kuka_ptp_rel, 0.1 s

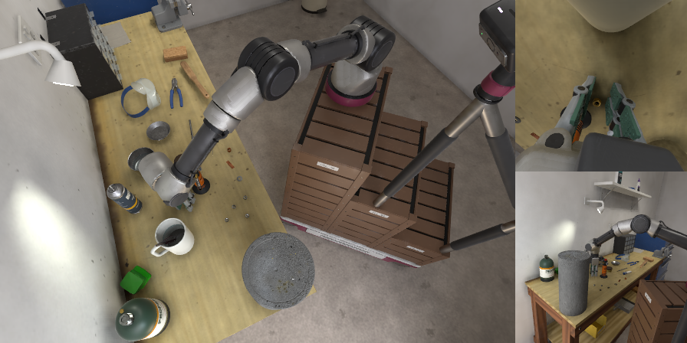R joints -60 66 61 0 54 -40, 676 514 739, -2 -2 -100, 98 18 -2, 30. Camera 300 731 1611, 18 -43 -89, -93 -36 -2

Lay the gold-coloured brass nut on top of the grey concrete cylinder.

PTP_REL {A1 -0.01, A2 -0.01, A3 0.04, A4 0.02, A5 -0.10, A6 -0.01}
GRIP(0.0)
